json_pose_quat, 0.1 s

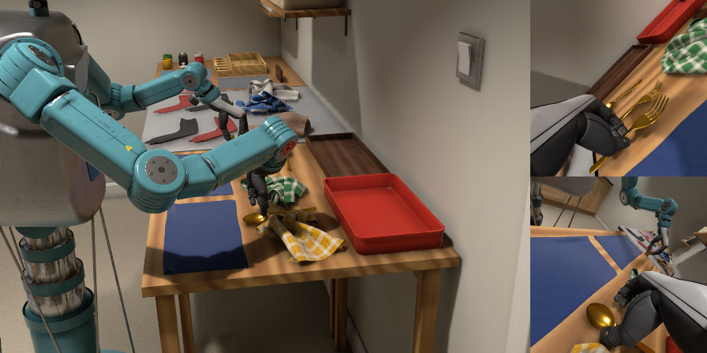R 503 -126 40, 0 0 -100, -10 100 0, 48, tips 15 15 124, 21 78 125, 4 78 126. L 507 300 63, 0 0 -100, -99 11 0, 2, tips 15 -38 124, 21 -55 125, 4 -55 125. Base. Camera 296 -1361 603, 17 92 -37, 98 -19 -3
{"right": {"position": [0.503, -0.126, 0.040], "rotation": [0.001, -0.050, 0.999, 0.002], "gripper": 0.048, "thumb": [0.015, 0.015, 0.124], "index": [0.021, 0.078, 0.125], "middle": [0.004, 0.078, 0.126]}, "left": {"position": [0.507, 0.300, 0.063], "rotation": [0.001, 0.666, -0.746, -0.002], "gripper": 0.002, "thumb": [0.015, -0.038, 0.124], "index": [0.021, -0.055, 0.125], "middle": [0.004, -0.055, 0.125]}, "base": [0.000, 0.000, 0.000]}

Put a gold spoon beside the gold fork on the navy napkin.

{"right": {"position": [0.501, -0.128, 0.038], "rotation": [0.001, -0.063, 0.998, 0.006], "thumb": [0.015, 0.016, 0.124]}, "left": {"gripper": 0.000, "thumb": [0.016, -0.056, 0.117], "index": [0.020, -0.043, 0.120], "middle": [0.004, -0.049, 0.122]}}
